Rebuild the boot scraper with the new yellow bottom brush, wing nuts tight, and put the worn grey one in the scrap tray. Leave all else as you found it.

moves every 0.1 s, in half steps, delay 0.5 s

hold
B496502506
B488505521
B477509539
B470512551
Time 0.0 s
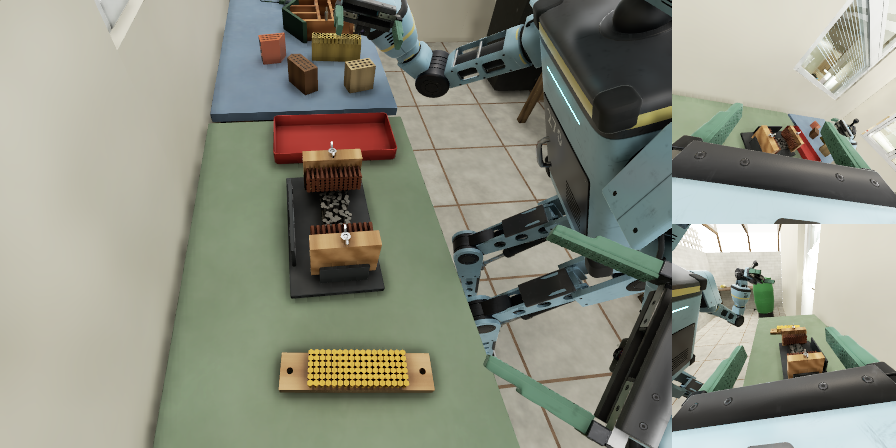C553 R520580423499506400402480499110e576630482 L540566282419508558550456575110e611633257

B470513551
B476511541
B487506523
hold
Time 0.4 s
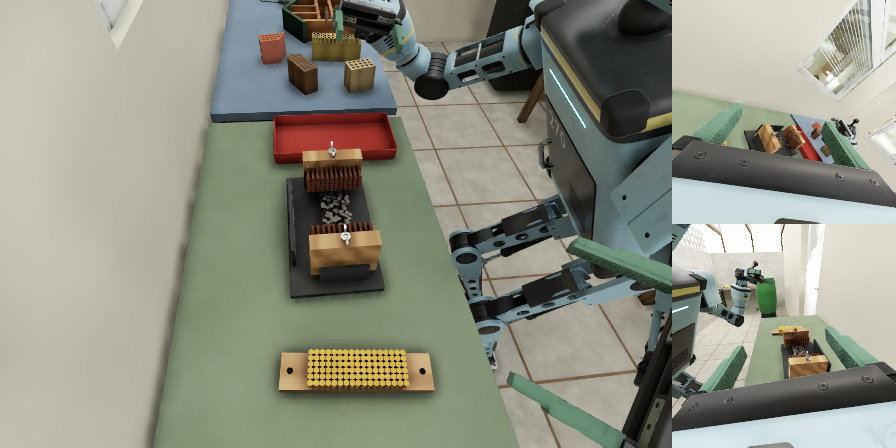C553 R521580417503506400402480495110e575630479 L547566276417508555546456577110e616633255

hold
hold
hold
hold
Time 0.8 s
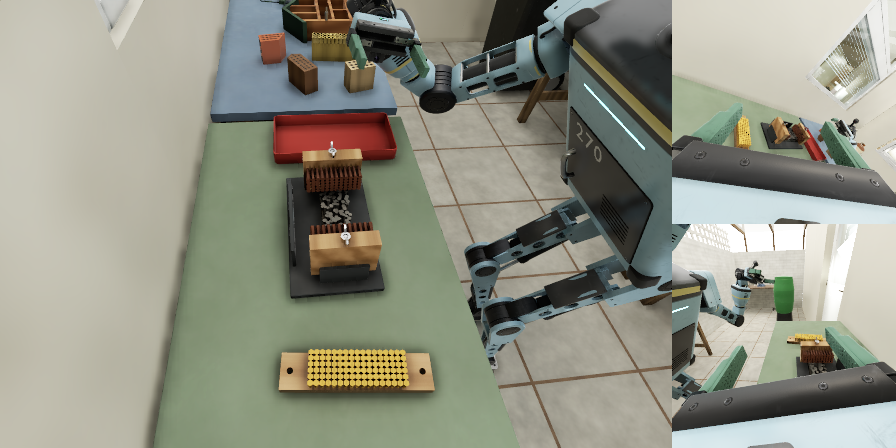C553 R530579393517507402404480482110e573630462 L575566258410507543536456583110e646633246

hold
hold
R496506499507510496494 L494510508499500496497
R493510498514520492486 L486522517498500492490
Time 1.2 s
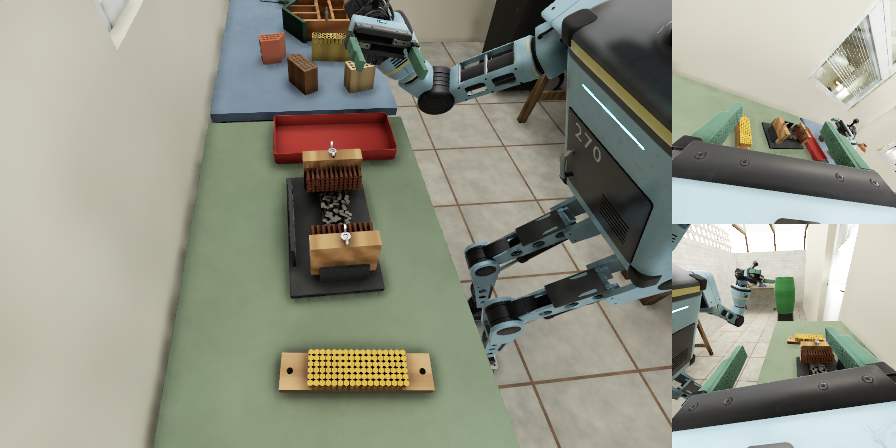C553 R529580394517506402404480482110e573630461 L574566258410508543535456583110e648633246

R491514498520526490500 L477534530494500487500
R491516497522528489479 L470546540492502481492
R491516497522530489500 L465554544493502477500
R489514499523530487472 L462556547493502477492
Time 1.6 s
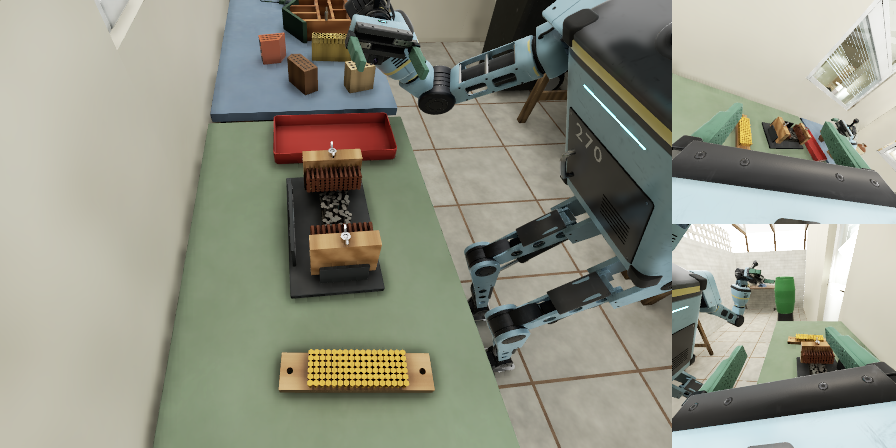C553 R529580393516507402404480482110e573630461 L574566258410508543535456583110e648633246

R490514501523530487500 L462556547491500478500
R490516501522530489493 L464556546491500478492
R492516500522530489500 L464556546491502478500
R491516498522530489492e490478509 L462552549491502478492
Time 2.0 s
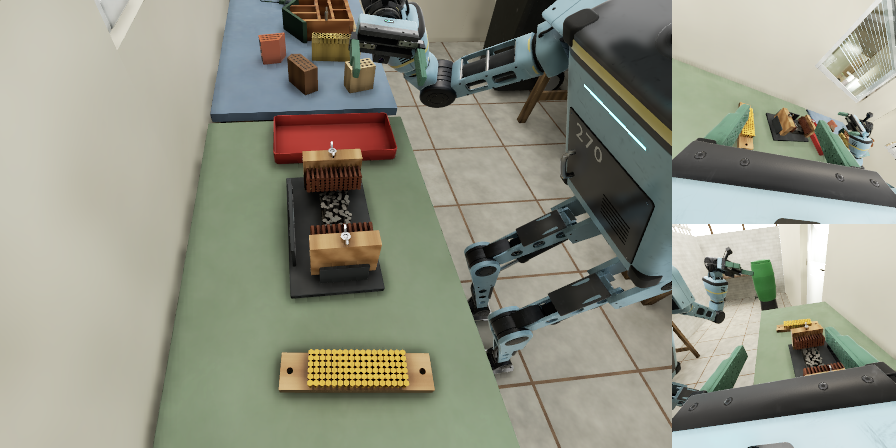C553 R527583393498521402401489499102e575629467 L569574265412520543531456584092e650633246

R489516499522530489500e484476503 L462548549491502476500
R487516500521530487493e481474499 L460546549491502476491e468432462
R490514501519526488500 L466538546492500479500
R492512500516522491500 L470530540492500481500
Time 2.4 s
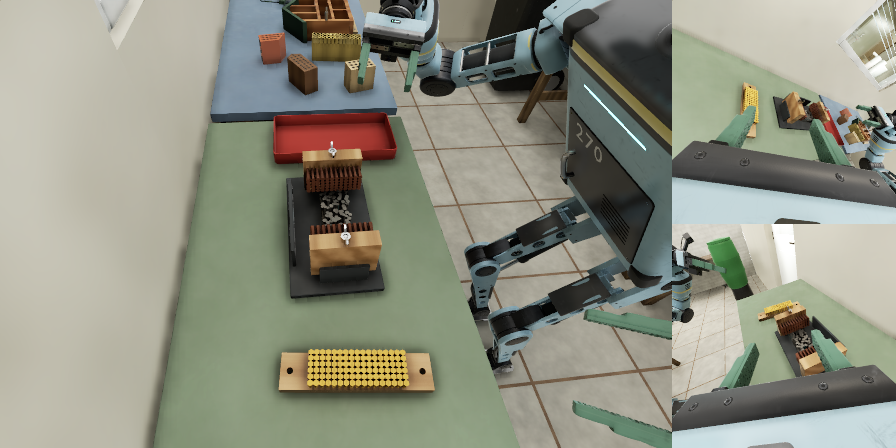C553 R525586392480538410402496521074e576625473 L561587276417537542524456587076e651628242

R491512498516520489493 L471524536494500481493e445448485
R491512497513518486500 L470518532495498483500e426490505
R490512495511518486500 L468516534494498485500e411518522
R490514495510518485493 L468516539491498484494e401528533
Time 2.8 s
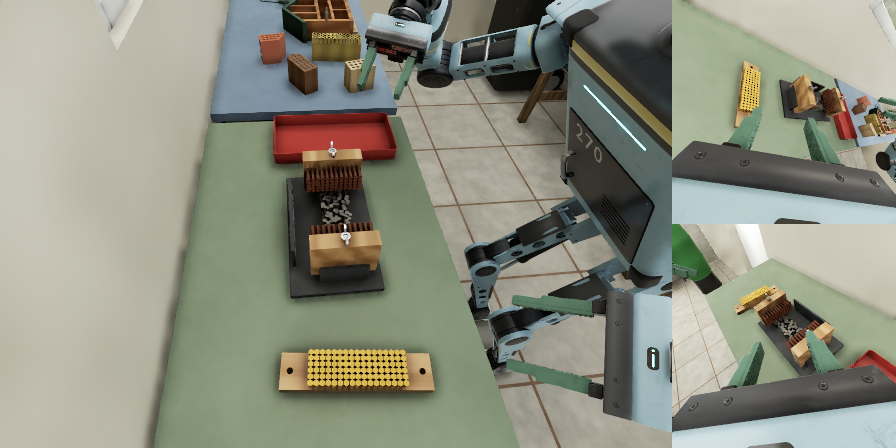C553 R523590392465554423409500541059e573619475 L552597287426554540518459589059e647616235

R488514495513520480500 L464514548490498480500e386518544
R485516492514524477493 L458510554489498476493e379504555
R484520488516526476500e473458481 L454506557488498474500
R483518491516526476494e475442495 L456502557487498477493
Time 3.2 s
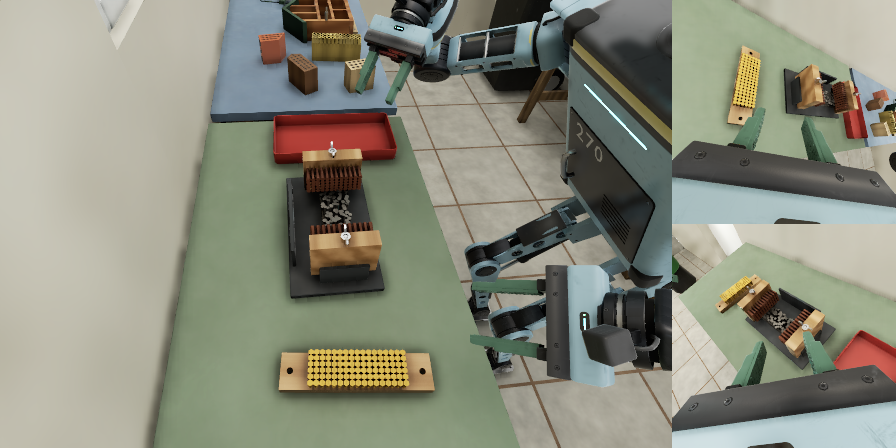C553 R521593392460565435416503554052e569615473 L546603294434565537512461591052e635606232

R485518492514526477500e478438496 L460500554487498477500e409458552
R487516491514526477493e478438490 L463498551487498477493e425438541
R488516493516526476500e479440485 L467500543487496477500e438432537
R488516493516526476493e482440480 L468502541489496476493e443434540
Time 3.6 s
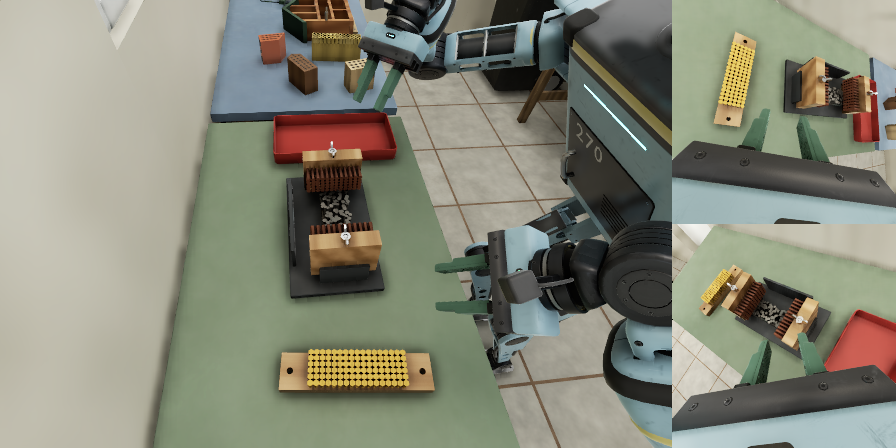C553 R518596390461577449427509568038e564610468 L538605305445578530505467594039e611610241

R489516493514526477500e483442478 L468502541489498476500e449436544
R489516491514526477493e486444473 L468502541489498476494e450436550
R491516492514526477500e487444470 L472504538489498476500e457444552
R494516495516524476496e488448468 L476506532489498476495e465452552
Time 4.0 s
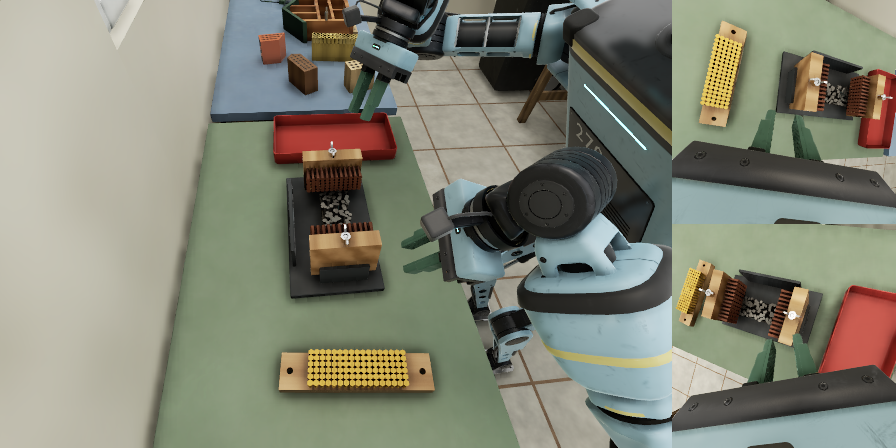C553 R515600388468588466444511582025e559597466 L529606317460589521499477597025e590602253

R497514497516526476500e492450465 L479508527489498476500e468454553
R496514495514526477495e494454464 L482506524489498478495e474458552
R496512495513522480500e494460464 L485506521490498480500e476466553
R497510497510518485500e497472470 L488504516492498486500e481474543
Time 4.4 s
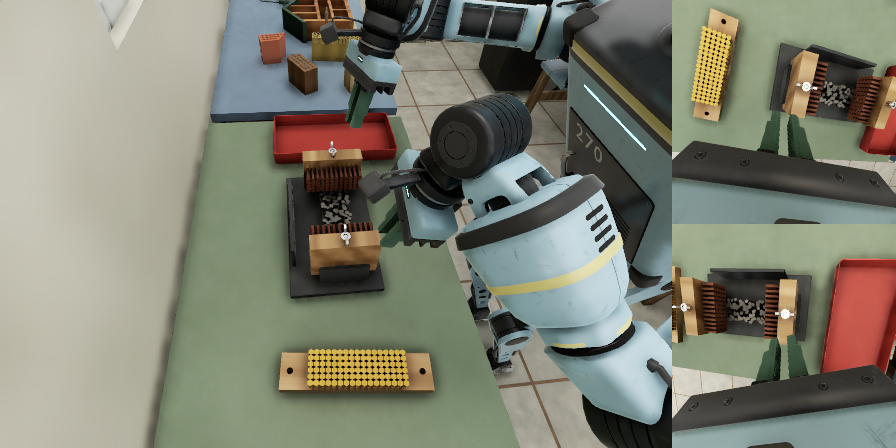C553 R512604386479596482463509593011e555585461 L522606325477597512493486599012e579588262

R499504498506510492500e499484484 L494502508496498493500
hold
R500500500500500500500 L502500499500500500500
hold
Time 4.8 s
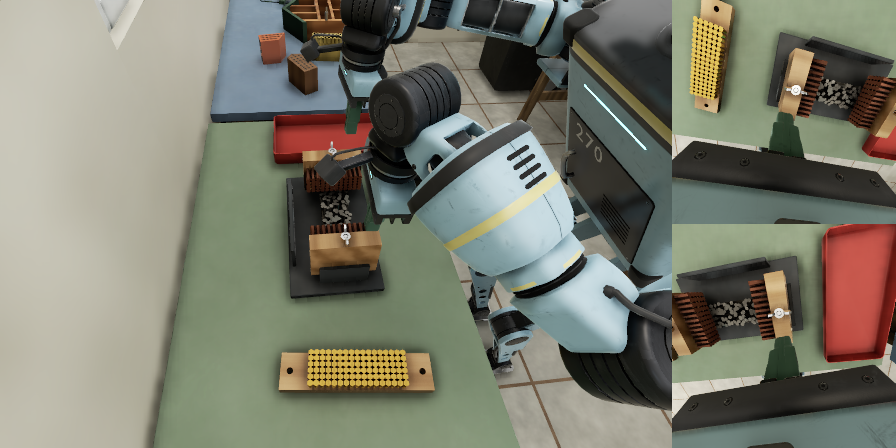C553 R511608385494600496483503599000e553574453 L518608331495600503490496599000e571577274

hold
hold
hold
hold
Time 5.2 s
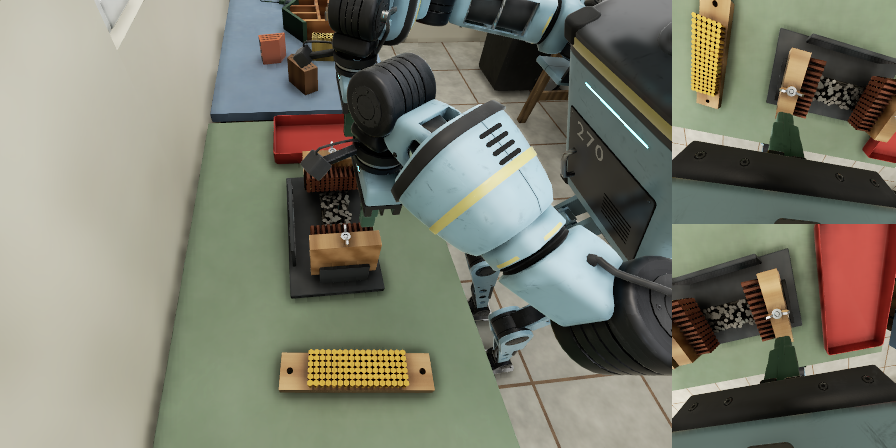C553 R511609385500600500489500599000e552569449 L517609333500600500489500599000e569574280

R495512506 L497512509
R492524509 L492526517499502498500e494496514
R490532509 L491536519e494498514
R492534507500498500500 L490534515
R497530503 L495532510
R499524502 L497528505
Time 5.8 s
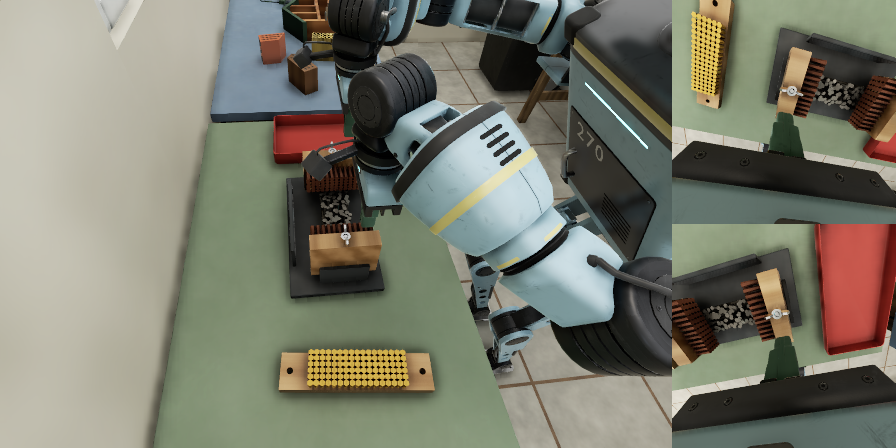C553 R511609385500600500489500599000e552570449 L517609333500600500489500599000e569574280

R492514509 L492516509
R482504516 L484506515
R469500515 L469500515
R459500508 L457498509
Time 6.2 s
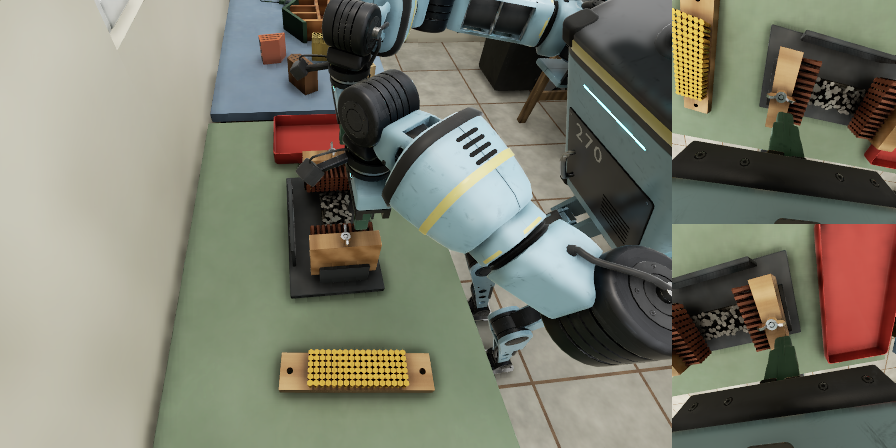C553 R509616387500600500489500599000e552573450 L515616337501600500490500600000e568574283

R455500490 L454498493
R458500477 L457500475
R472500462 L474500460
R490500453 L490500453
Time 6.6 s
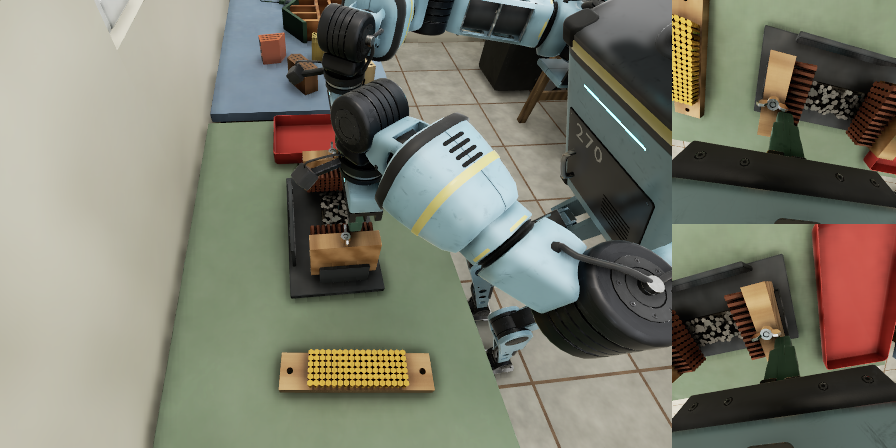C553 R506618389500600500489500599000e552575451 L512619339501600500490500600000e567576285

R511500453 L511498453
R527500459 L527500459500500500500
R539500476 L541500475
R546498495 L547500497
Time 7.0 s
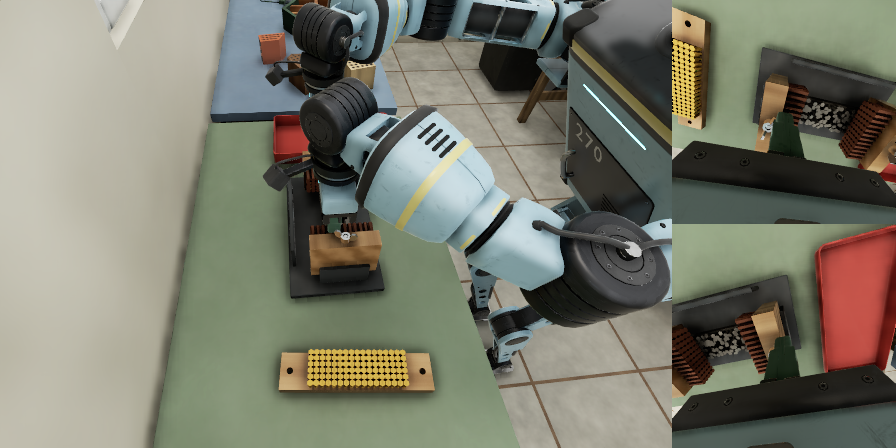C553 R498618387500600500489500599000e551574443 L503619337501600500490500600000e565575292

R546498514 L546500515
R538498528 L538500530
R519500542 L519500542
R502500549 L502500549
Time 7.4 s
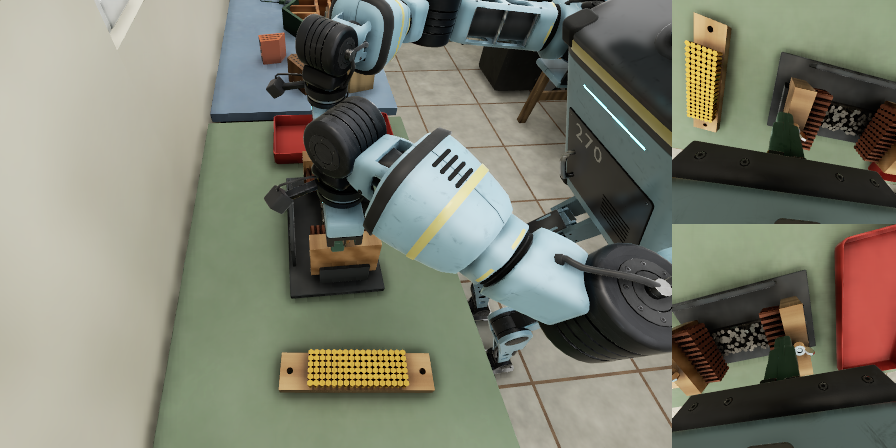C553 R501618377499600500488500599000e551574436 L507619328501600500490500600000e568575284

R485500546 L485500546
R469500536 L469498536
R458500519 L457498517
R452502500 L451500498
